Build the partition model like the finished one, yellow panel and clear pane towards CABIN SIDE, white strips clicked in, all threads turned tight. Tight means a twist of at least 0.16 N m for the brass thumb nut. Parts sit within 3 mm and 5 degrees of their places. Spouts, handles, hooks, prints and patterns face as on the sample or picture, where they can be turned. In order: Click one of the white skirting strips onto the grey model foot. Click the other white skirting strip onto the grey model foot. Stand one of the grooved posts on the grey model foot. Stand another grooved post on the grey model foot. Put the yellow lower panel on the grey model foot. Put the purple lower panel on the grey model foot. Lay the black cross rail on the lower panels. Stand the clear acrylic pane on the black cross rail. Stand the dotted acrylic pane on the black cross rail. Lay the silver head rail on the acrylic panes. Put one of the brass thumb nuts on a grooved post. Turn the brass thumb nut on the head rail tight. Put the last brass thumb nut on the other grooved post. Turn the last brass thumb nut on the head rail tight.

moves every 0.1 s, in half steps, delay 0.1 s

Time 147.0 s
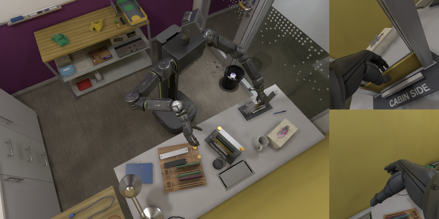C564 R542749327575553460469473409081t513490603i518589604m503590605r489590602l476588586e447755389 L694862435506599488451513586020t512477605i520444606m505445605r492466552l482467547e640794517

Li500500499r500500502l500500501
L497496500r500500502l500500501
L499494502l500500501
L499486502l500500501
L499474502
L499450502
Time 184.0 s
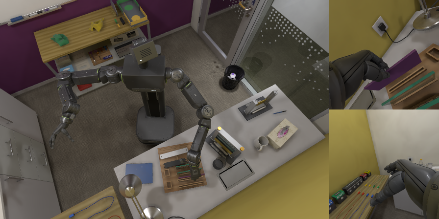C564 R357749319524553419414473457081t513490603i518589604m503590605r489590602l476588586e334755430 L540840287500600500483500599001t512468605i520455606m505454605r492465548l482467544e561786380

L497364503500502500500
L498364506500504500500
L494364511500510500500
L490370518501516498500e515446497
L487392528501526498500
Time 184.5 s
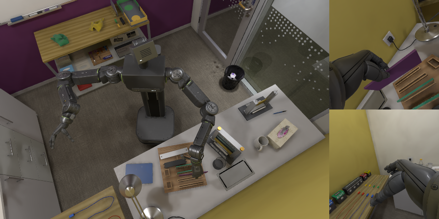C564 R357749319524553419414473457081t513490603i518589604m503590605r489590602l476588586e334755430 L539812287500600500487500599001t512468605i520455606m505454605r492465548l482467544e566777380

L484418536503532497500
L485450534503530497500
L487474528501526498500
L492490519
L497496510500508500500
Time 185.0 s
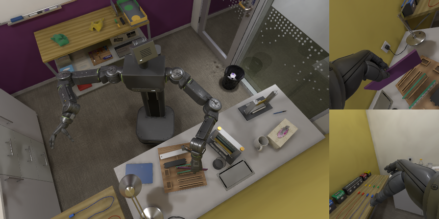C564 R357749320524553419414473457081t513490603i518589604m503590605r489590602l476588586e334755430 L536798293503600501506499600001t512468605i520455606m505454605r492465548l482467544e570770382

L499498504
hold
hold
B500502503
B499508510
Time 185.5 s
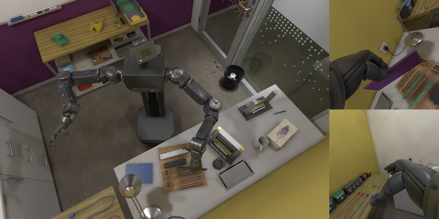C564 R357749319524553419414473457081t513490603i518589604m503590605r489590602l476588586e334755430 L535798294503600501508499600001t512468605i520455606m505454605r492465548l482467544e571770383

B498517522
B497526534
B495534545
B494541554
B493547562
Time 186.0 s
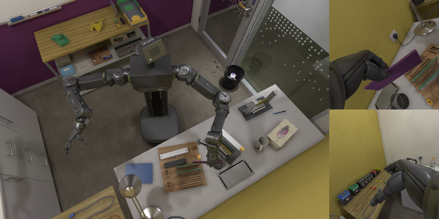C564 R386749309534553422419474447081t513490603i518589604m503590605r489590602l476588586e348755419 L566798304503600501496499600001t512468605i520455606m505454605r492465548l482467544e588770394

B492552569
B491556574
Lt503485495i499508497r500499499l500499499 B490558577
B489559579
L501498506 B489559579
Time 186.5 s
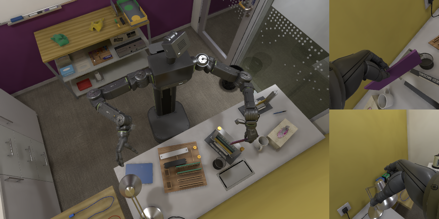C564 R457749299553553434436474428081t513490603i518589604m503590605r489590602l476588586e389755395 L632798342502600502470499595001t512468605i520455606m505454605r492465547l482466543e627770433

B490558577
B491555573
B492551568
B493545560
B495539551
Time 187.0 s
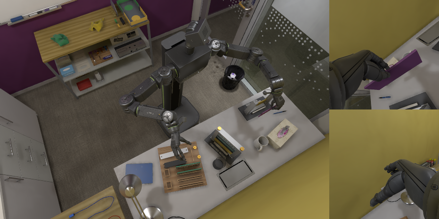C564 R529748309569553451458473413081t513490603i518589604m503590605r489590602l476588586e438755383 L686798398501600502445499584001t513468605i521455606m505454605r492464547l482466543e657770485

B496531542
B497523531
B498515519
B499506508
hold
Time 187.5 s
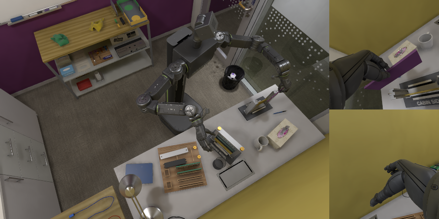C564 R560748320575553459469473409081t513490603i518589604m503590605r489590602l476588586e464755382 L704798427501600502435499576001t513468605i521455606m505454605r492464547l482466543e666770514

hold
hold
hold
hold
hold
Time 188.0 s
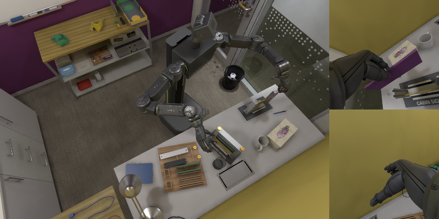C564 R559749319575553459469474409081t513490603i518589604m503590605r489590602l476588586e465755382 L703798426501600502435499576001t513468605i521455606m505454605r492464547l482466543e666770514

hold
hold
L492498504500506500500
L485500509500512497500
L477502515500518497500
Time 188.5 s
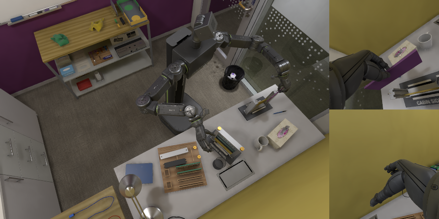C564 R559749319575553459469473409081t513490603i518589604m503590605r489590602l476588586e465755382 L703798427501600502437499577001t513468605i521455606m505454605r492464547l482466543e666770515

L469508519501524496500
L466524519501526496500
L469540516501526496500
L478548511500518497500
L489544507
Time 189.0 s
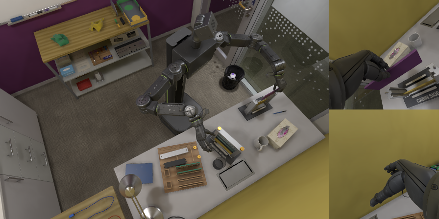C564 R559749319575553459469473409081t513490603i518589604m503590605r489590602l476588586e465755382 L697803430505600502450501587001t513468605i521455606m505454605r492464547l482466543e665771521

L495530503
hold
hold
hold
hold
Lt503485494m500507496l501501502
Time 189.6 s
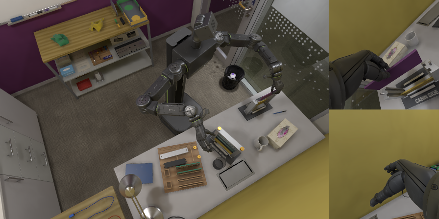C564 R559749319575553459469473409081t513490603i518589604m503590605r489590602l476588586e465755382 L697808430506600502453501588001t513468605i521455606m505454605r492464547l482466543e665773522

hold
hold
Ll501501501
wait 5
L499512504
L498524506500502503500
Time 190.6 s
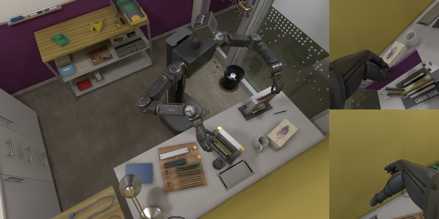C564 R559749319575553459469473409081t513490603i518589604m503590605r489590602l476588586e465755382 L697808430505600502453501588001t513468605i521455606m506454605r492464547l483467545e665773522

L498534506
L499534504
L499526504
L497518503
L496510502499500502500
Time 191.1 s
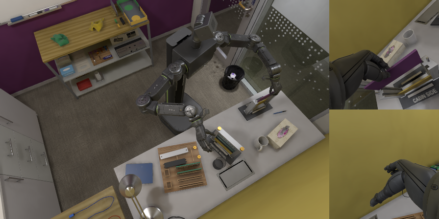C564 R559749319575553459469473409081t513490603i518589604m503590605r489590602l476588586e465755382 L696815431504600502453500588001t513468605i521455606m506454605r492464547l483467545e664775523

L494506501
L497504500497500503500
L500504503496500505500
L502508504
L502510504
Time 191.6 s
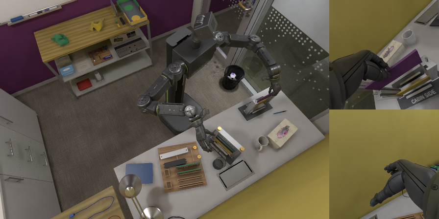C564 R559749319575553459469473409081t513490603i518589604m503590605r489590602l476588586e465755382 L696816431502600501453500588001t513468605i521455606m506454605r492464547l483467545e664776523

hold
hold
L499500502
hold
hold
L499514502502500501500
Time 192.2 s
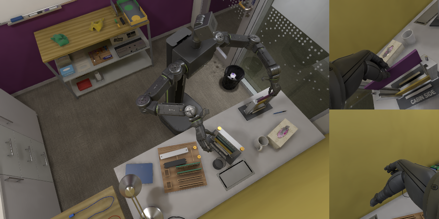C564 R559749319575553459469473409081t513490603i518589604m503590605r489590602l476588586e465755382 L696818431501600500453501588001t513468605i521455606m506454605r492464547l483467545e664777524

L499532502500500503500
L499556502
L500574503
L499590502
L499602504e492532488
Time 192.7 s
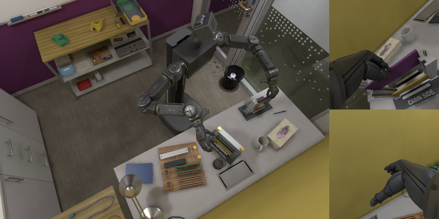C564 R559749319575553459469473409081t513490603i518589604m503590605r489590602l476588586e465755382 L696827431500600500453500588001t513468605i521455606m506454605r492464547l483467545e663780523

L497606503
L499608502
L499606502
L499600502
L499580502
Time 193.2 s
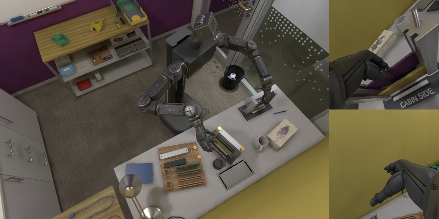C564 R559749319575553459469473409081t513490603i518589604m503590605r489590602l476588586e465755382 L697848431500600500453500589001t513468605i521455606m506454605r492464547l483467545e661787520

L497558503
L499538502
L497526503
L500516503
hold
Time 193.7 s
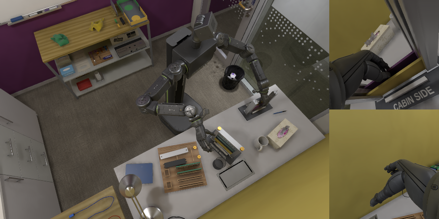C564 R559749319575553459469473409081t513490603i518589604m503590605r489590602l476588586e465755382 L696861431500600500453500588001t513468605i521455606m506454605r492464547l483467545e658793517

hold
L499498502
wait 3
Lt502489496i498506498m499505497l500501501
Lt501496499i499502499m500502499l500500501
Lt500501500i500499500m500499500l500499500
Lt500501500i500499500m500499500l500499499
Lt500502500i500498500m500498500
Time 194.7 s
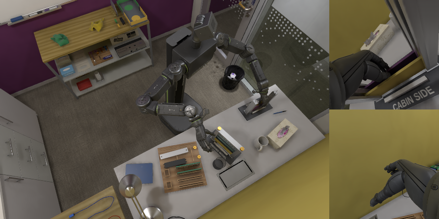C564 R559749319575553459469473409081t513490603i518589604m503590605r489590602l476588586e465755382 L697862431500600500453500588004t513469605i521454606m506453605r492464547l482467545e658793517

L499498502t500502500i500498500m500498500
Lt500505500i500494500m500495500r500501501l500500501
Lm500497500r500502503
Lt499505499i499497499m499498500r500501505l500499503
Lt499504499r500501504l500500503
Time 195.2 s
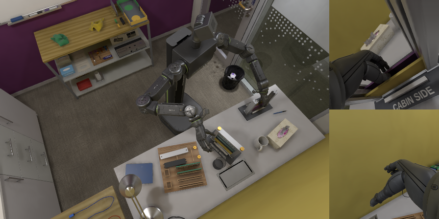C564 R559749319575553459469473409081t513490603i518589604m503590605r489590602l476588586e465755382 L697862431500600500453500588012t513472605i521448606m506448605r492465548l482467545e658793516

hold
L499498502r500500502
Ll500500501
L500498500t500500501r500500502l500500501
Ll500500501
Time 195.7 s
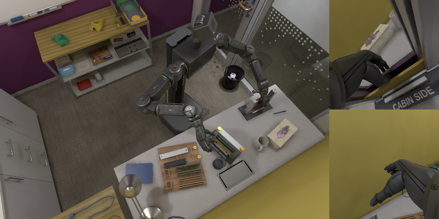C564 R559749319575553459469473409081t513490603i518589604m503590605r489590602l476588586e465755382 L697862431500600500453500588015t512476604i520448605m505448605r492466553l482467548e658793516

L500498500r500500502l501500501
L500496500t500499500
L500486500
L500472500
L500446500
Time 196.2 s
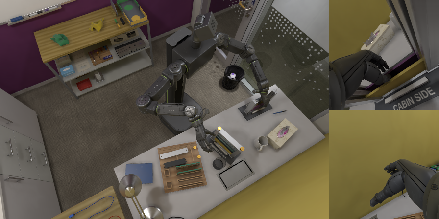C564 R559749319575553459469473409081t513490603i518589604m503590605r489590602l476588586e465755382 L697861430500600500453500588014t513474604i520448605m505448605r492466555l482467550e658793516

L500418500
L499390502t500499500
L499372502e519448521
L499360502e519442521
L497356503
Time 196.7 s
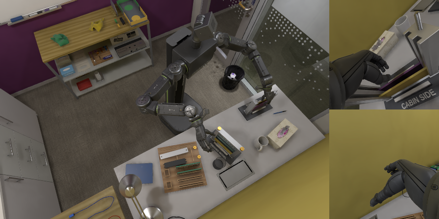C564 R559749319575553459469473409081t513490603i518589604m503590605r489590602l476588586e465755382 L697847430501600500453500588014t513474604i520448605m505448605r492466555l483467550e661787520

L495360516497496495500
L491368534490492490500
L487396557485484480500
L483426574479478475500
L479460583477476471500
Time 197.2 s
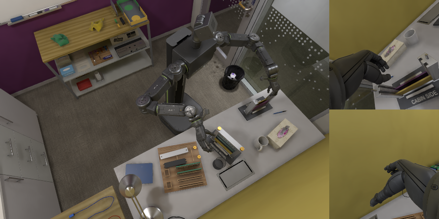C564 R559749319575553460469474409081t513490603i518589604m503590605r489590602l476588586e465755382 L696816434506600496450506586013t513473604i520448605m505448605r492466555l483467550e663776529

L479480583476476473500
L480492569481480476500
L484498551484486482500
L490500531490492490500
hold
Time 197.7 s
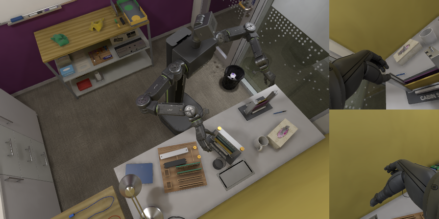C564 R559749319575553459469473409081t513490603i518589604m503590605r489590602l476588586e465755382 L693811449527595484440529574013t513473604i520448605m505448605r492466555l483467550e657769548

L498500506
hold
hold
B500499499
B499494492
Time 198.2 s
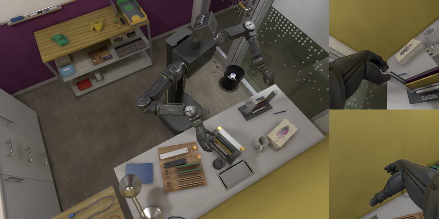C564 R559749319575553459469473409081t513490603i518589604m503590605r489590602l476588586e465755381 L692811450529594483440532573013t513473604i520448605m505448605r492466555l483467550e657768550

B498485480
B496474465
B494464451
B491456440
B490450433
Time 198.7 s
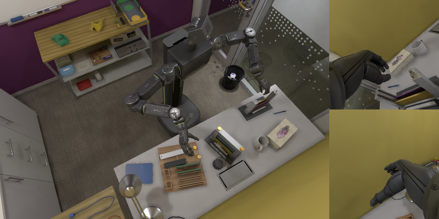C564 R528749311569553451458473413081t513490603i518589604m503590605r489590602l476588586e446755384 L676811426526594479449532580013t513473604i520448605m505448605r492466555l483467550e653768533

B489447428
B489446426
B489448428
B491451433
B492457441
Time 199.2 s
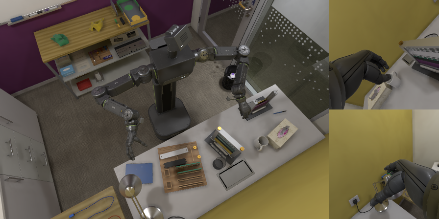C564 R455749308554553434437474427081t513490603i518589604m503590605r489590602l476588586e396755399 L628811379520594473472532590013t513473604i520448605m505448605r492466555l483467550e635768489

B494465452
B495474465
B497485480
B500493491
B504493489
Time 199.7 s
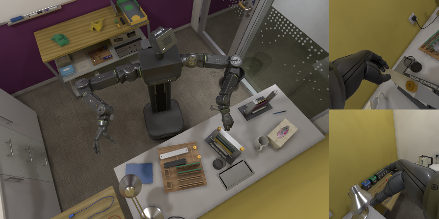C564 R417749314545553428428474436081t513490603i518589604m503590605r489590602l476588586e368755415 L598810361517594471484532593013t513473604i520448605m505448605r492466555l483467550e618768465

B507484476
B510472460
B514462448
B516455438
B517450431
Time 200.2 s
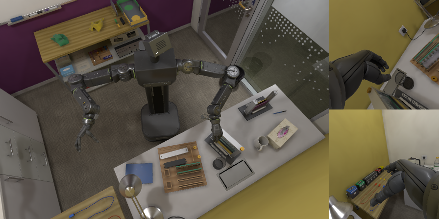C564 R386749317534553422420473447081t513490603i518589604m503590605r489590602l476588586e353755422 L572811339512594469497532595013t513473604i520448605m505448605r492466555l483467550e607769444

B518448427
B518448427
B517450430
B516454436
B514460444
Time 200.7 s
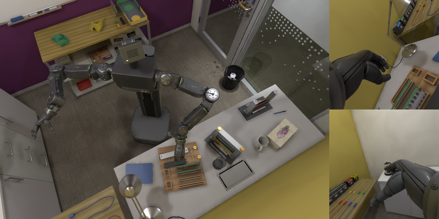C564 R323749335513553416409474469081t513490603i518589604m503590605r489590602l476588586e318755446 L508811308504594467522532592013t513473604i520448605m505448605r492466555l483467550e570768401

B511468455
B508478469
B504490484
hold
hold
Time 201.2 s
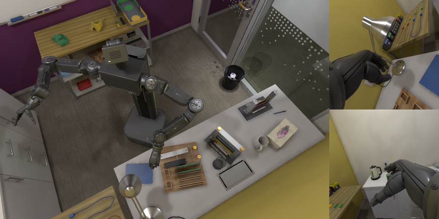C564 R294749350503553415405474481081t513490603i518589604m503590605r489590602l476588586e303755463 L475811301500594466533532589013t513473604i520448605m505448605r492466555l483467550e545768382

hold
hold
hold
hold
hold
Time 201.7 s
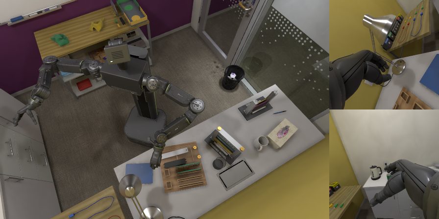C564 R296749350502553415405474481081t513490603i518589604m503590605r489590602l476588586e303755463 L477811301500594466533532589013t513473604i520448605m505448605r492466555l483467550e545768382

hold
hold
hold
hold
L512498507503494500500t500504500i500496500m500496500
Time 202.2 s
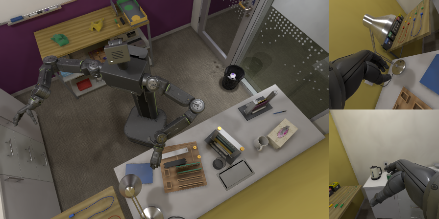C564 R296749350502553415406473481081t513490603i518589604m503590605r489590602l476588586e303755463 L477811301499594466533532589013t513473604i520448605m505448605r492466555l483467550e545768382

L528498513507486501500t500510500i500491500m500490500
L548498521513474500500t500515500i500486500m500485500
L564500526517466501500t500514500i500487500m500487500
L571506530520460501500
L576512531522460502500
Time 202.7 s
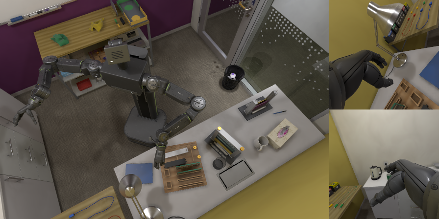C564 R296749350502553415406473481081t513490603i518589604m503590605r489590602l476588586e303755463 L485811304503596474519525595043t513488604i520433605m505433605r492466555l483467550e547766384

L576522531520460501500
L574536529520460501500
L570560528520462501500
L565580525518466500500
L549598519514474499500
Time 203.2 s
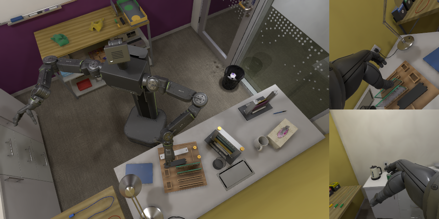C564 R296749350502553415406473481081t513490603i518589604m503590605r489590602l476588586e303755463 L500819311507599490491511599047t513491604i520431605m505431605r492466555l483467550e550761389

L533610514508482499500
L516616508506490499500
L508616506
L503616503
L502616504
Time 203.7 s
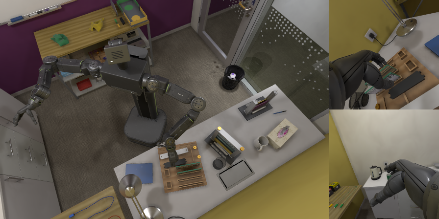C564 R296749350502553415406473481081t513490603i518589604m503590605r489590602l476588586e303755463 L506842313508600497480505598047t513491604i520431605m505431605r492466555l483467550e548768387

L500616503
L500612503
L500598503e473556486
L500578503e476542485
L500548503e483526489
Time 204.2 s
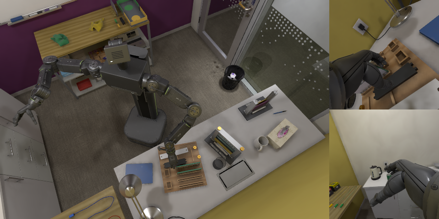C564 R296749350502553415406473481081t513490603i518589604m503590605r489590602l476588586e303755463 L506865313508600497480505598047t513491604i520431605m505431605r492466555l483467550e543781383

hold
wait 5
L500498500
hold
hold
L499516502
